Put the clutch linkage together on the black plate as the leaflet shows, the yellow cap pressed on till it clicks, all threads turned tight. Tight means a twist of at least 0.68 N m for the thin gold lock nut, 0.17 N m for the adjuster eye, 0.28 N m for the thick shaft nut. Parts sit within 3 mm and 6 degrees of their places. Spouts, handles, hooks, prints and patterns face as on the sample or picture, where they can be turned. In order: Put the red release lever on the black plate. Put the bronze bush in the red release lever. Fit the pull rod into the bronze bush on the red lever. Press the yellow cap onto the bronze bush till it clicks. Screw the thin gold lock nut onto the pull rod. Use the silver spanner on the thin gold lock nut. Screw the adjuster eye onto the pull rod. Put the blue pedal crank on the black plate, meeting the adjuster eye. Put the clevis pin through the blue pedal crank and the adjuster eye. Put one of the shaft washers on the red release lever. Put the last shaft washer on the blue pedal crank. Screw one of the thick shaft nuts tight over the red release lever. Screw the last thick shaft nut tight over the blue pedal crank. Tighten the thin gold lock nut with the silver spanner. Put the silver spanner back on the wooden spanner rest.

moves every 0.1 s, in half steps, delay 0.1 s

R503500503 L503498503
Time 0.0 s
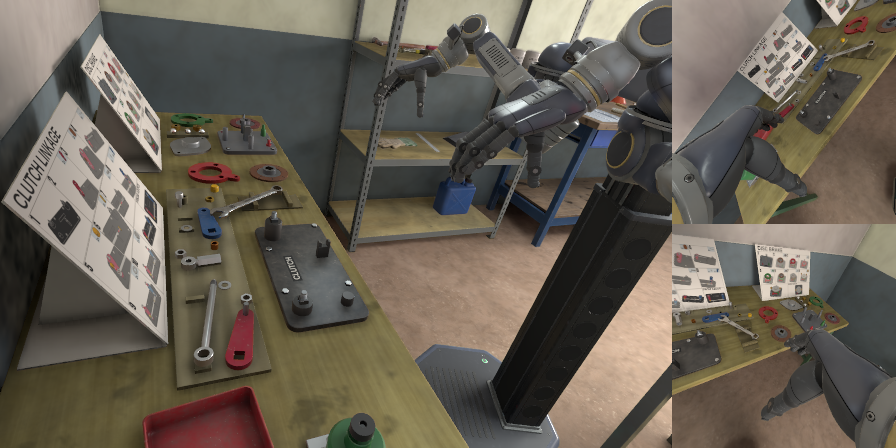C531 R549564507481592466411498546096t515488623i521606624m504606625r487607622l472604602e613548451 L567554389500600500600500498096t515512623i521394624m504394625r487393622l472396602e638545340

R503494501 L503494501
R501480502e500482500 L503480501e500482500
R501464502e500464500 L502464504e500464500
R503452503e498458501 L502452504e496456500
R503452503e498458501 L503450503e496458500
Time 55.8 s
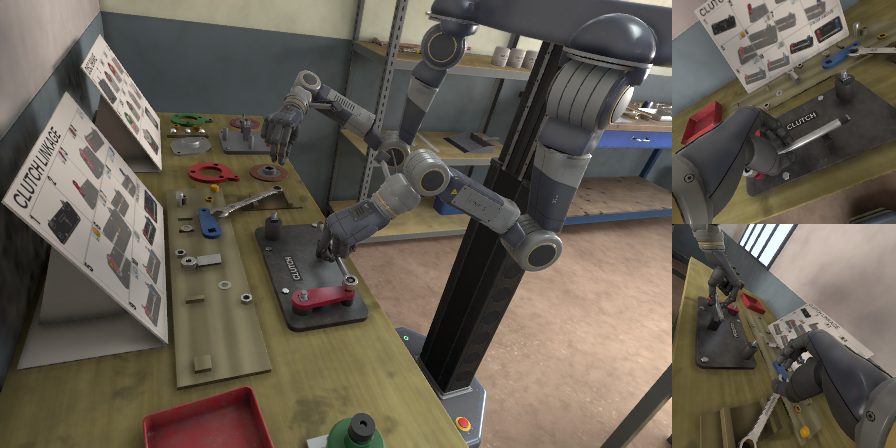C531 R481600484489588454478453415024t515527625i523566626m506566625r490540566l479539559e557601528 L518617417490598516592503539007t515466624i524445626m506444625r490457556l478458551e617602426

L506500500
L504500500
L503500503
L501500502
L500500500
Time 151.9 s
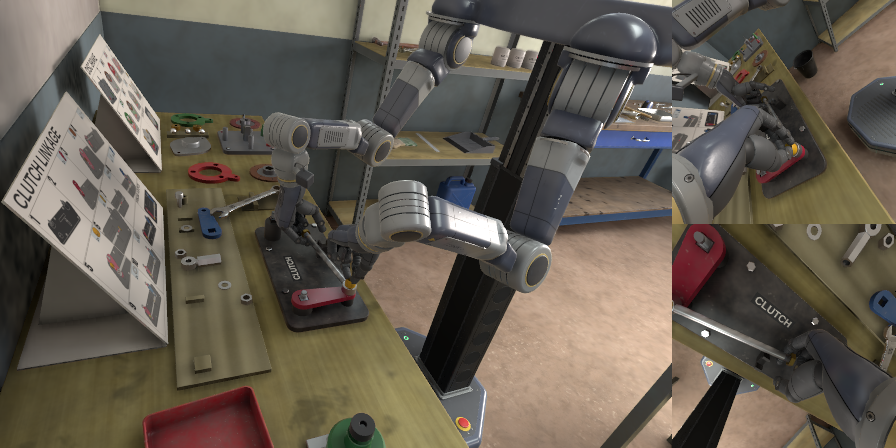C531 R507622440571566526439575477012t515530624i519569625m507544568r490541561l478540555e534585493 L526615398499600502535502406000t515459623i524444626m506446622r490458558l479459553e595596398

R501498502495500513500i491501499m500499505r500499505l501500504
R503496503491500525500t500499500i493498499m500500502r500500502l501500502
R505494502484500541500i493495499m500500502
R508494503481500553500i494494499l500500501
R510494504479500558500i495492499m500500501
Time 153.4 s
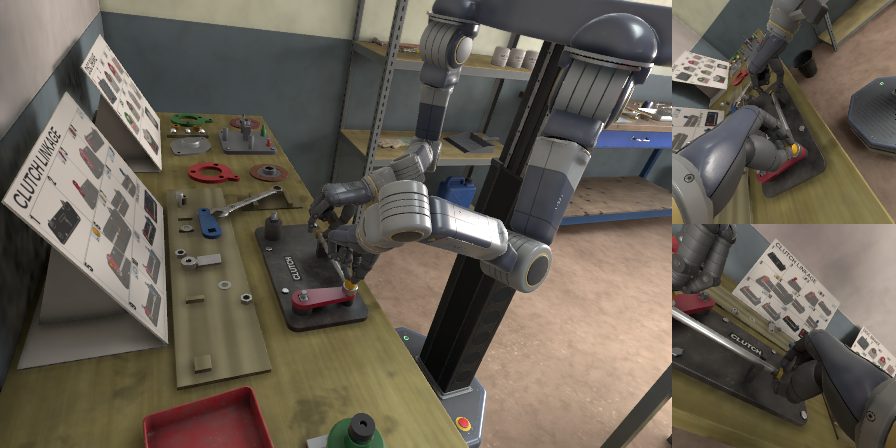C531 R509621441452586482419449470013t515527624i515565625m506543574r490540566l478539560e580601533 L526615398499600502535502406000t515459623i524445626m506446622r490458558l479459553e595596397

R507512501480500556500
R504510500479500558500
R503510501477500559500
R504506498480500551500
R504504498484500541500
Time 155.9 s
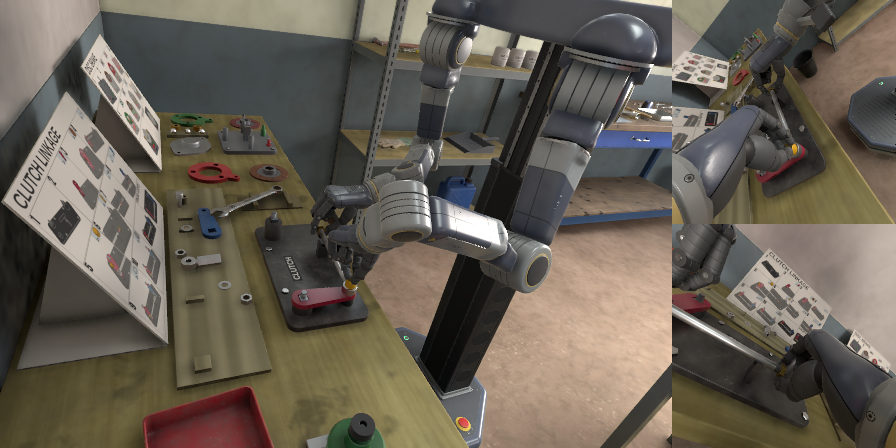C531 R508622442458589484416455470001t514533623i517555624m506543568r490540561l479539555e577602530 L526615398499600502535502406000t515459623i524445626m506447622r490458558l479459553e595596397

R493498494520498444500t504516495i502486494m500500497r500501497l500500498
R493498492520498444500
R491500493520498444500t504514496m500500497l500501498
R491502495520498444500
R491502495521500446500m500501498r500501499l500501499
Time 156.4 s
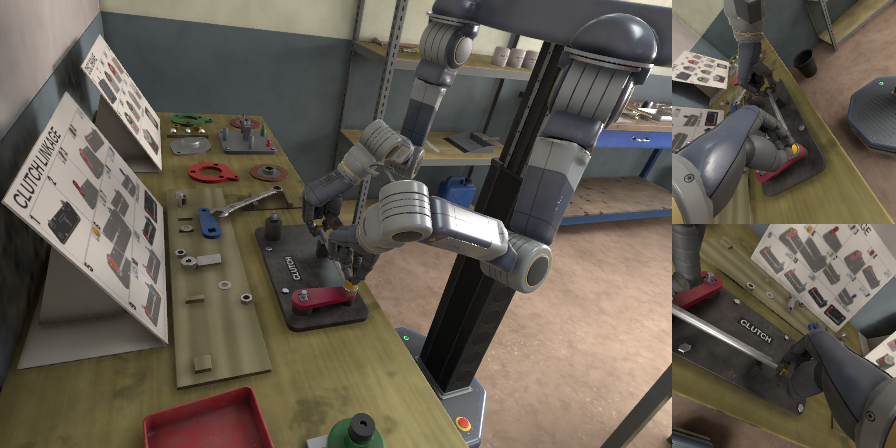C531 R508622441508600502407509464000t515538622i519551623m506544564r490541557l479540552e556600512 L526615397499600502535502406000t515460623i524446626m506448621r490458558l479459553e595596397

R491502495521500446500t504512496i501488495l500501499 Lt501496499
R491504495520500444500
R490506496520502444500t504512496r500501499l500501499
R491508495521502446500t502512496i500488495m500501500
R494506496519500456500r499501499l500501500
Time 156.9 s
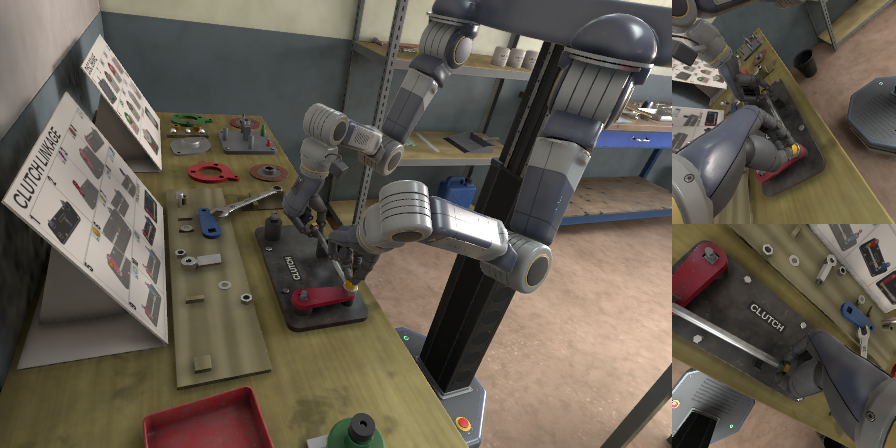C531 R507622441556581520425559471000t515540622i519550623m506545563r490542556l478541551e538590497 L526615397499600502535502406000t515460623i524446625m506448621r490458558l479459553e595596397

R497504499513500469500t502513495r499501500
R498502501506500482500i502487494
Rr500501500
R500500500
Ri496489495
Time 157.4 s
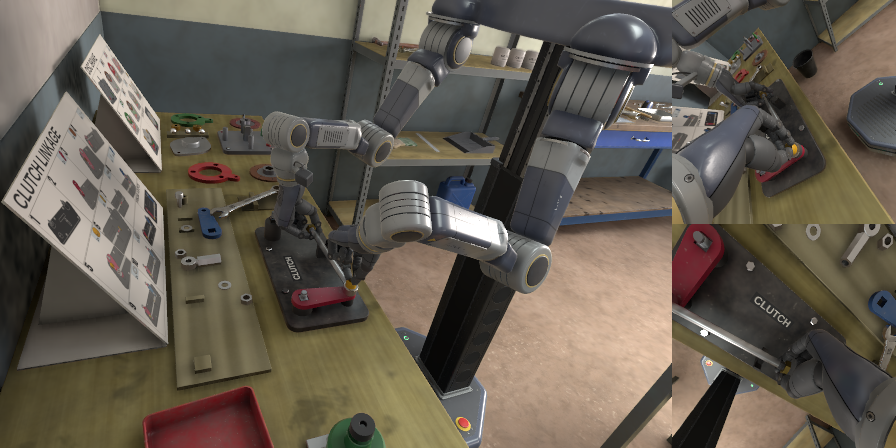C531 R507622441571565526439576476000t514541622i524548623m506545563r490543556l478542551e534586493 L526615397499600502535502406000t515460623i524446626m506448621r490458558l479459553e595596397

Rt502508498i494493497
Rt502501500i497498499
Rt501498501i501501500
Rt502497500i504500499
Rt502496500i503502499
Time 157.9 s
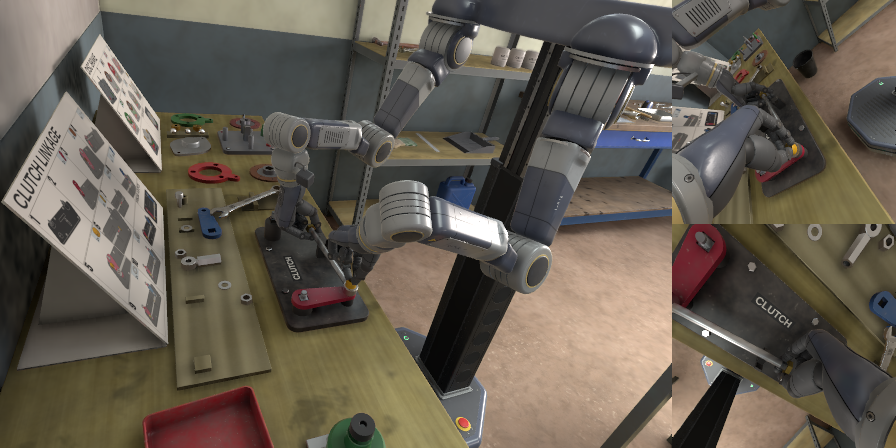C531 R507622440571566527439575476000t512542621i525549623m506545563r490543556l478542551e534586493 L526615397499600502535502406000t515460623i524446626m506448621r490458558l479459553e595596397

Rt501495500i502503499
Rt501491502i499512502m500499505r500498503l501498503
Rt501490503i493516503m500498507r500499503l500499503
R500500500499500503500t501491502i486517502m500498507r500498507l500499504
R501498502495500515500i484511500m500500506r500500504l500499502
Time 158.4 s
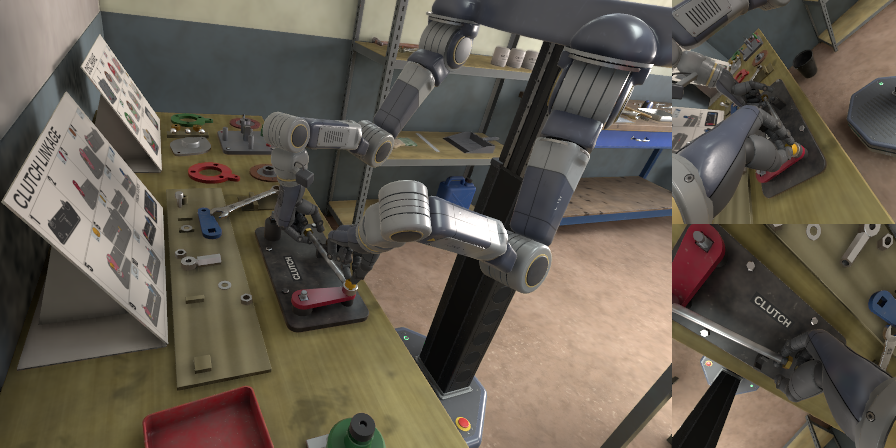C531 R507622441571566526439575476008t514532624i524564625m506544568r490542559l478541553e534586493 L526615398499600502535502406000t515459623i524445626m506447622r490458558l479459553e595596398

R503496503490502528500i487506499m500500505l501498504
R506494504485502543500i491501499m500500502r500500502
R508494503481500553500t500499501i492497499m500500502r500500502l501499503
R510494503479500558500i493495499r500500502
R510494504479500558500i494493498r500500502l500500502
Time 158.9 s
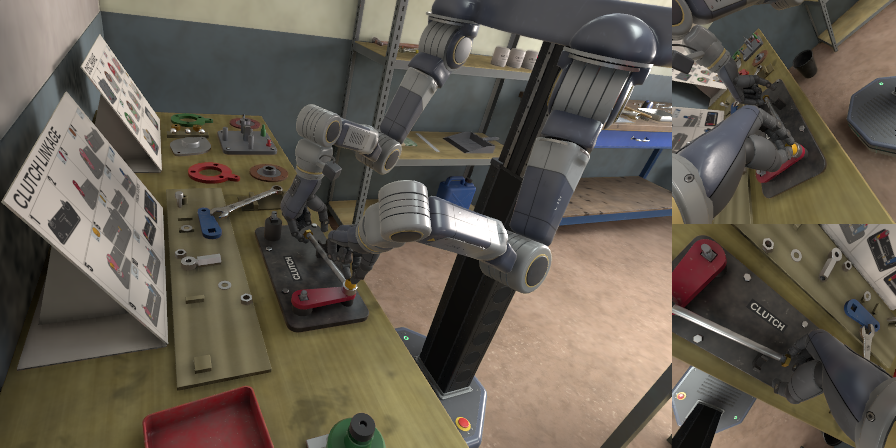C531 R507622441547587517419550469016t515528624i513575626m507543573r490541564l479539558e543594501 L526615398499600502535502406000t515459623i524445626m506447622r490458558l479459553e595596398

R512496504479500558500i494492498
R512498504479500558500i495491498r500499501
R512498504479500558500i495491498r500499501
R512500502477500559500i496491498
R513502501477500561500i496492498
